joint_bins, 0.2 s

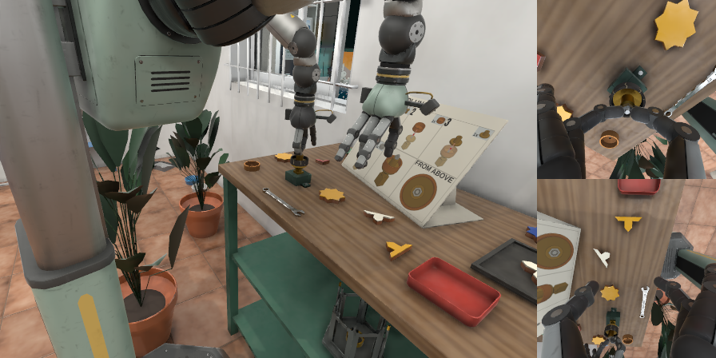R joints 127 51 -129 126 -70 13 -19, 433 -266 194, 0 0 -100, -100 1 0, 80, tips 0 -50 145, 23 102 129, 0 48 147, -23 102 129. L joints 112 4 -133 95 -47 18 -150, 520 28 95, 0 -1 -100, -87 -49 0, 7, tips 0 14 129, 23 -98 133, 0 -11 130, -23 -98 133. Torso joints 798. Base. Camera -139 -559 401, 61 68 -41, 75 -66 4

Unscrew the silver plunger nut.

128 128 128 128 128 128 128 160 128 128 128 128 128 128 128 128 128 128 128 128 124 130 133 126 121 126 156 0 128 127 128 128 131 130 128 130 127 128 131 130 128 128 128 128
